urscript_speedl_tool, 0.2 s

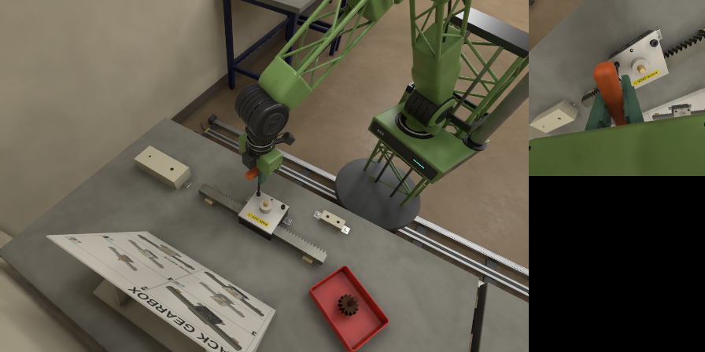R 12 634 452, 0 100 -1, 66 -1 -75, 17. Base. Camera 763, 3 81 59, 100 -4 0

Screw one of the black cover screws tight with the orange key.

speedl(in_tool([-0.001, -0.001, 0.000, 0.01, -0.02, 1.52]), a=5)
rq_move(255)
set_base([0.000, 0.000, 0.00])
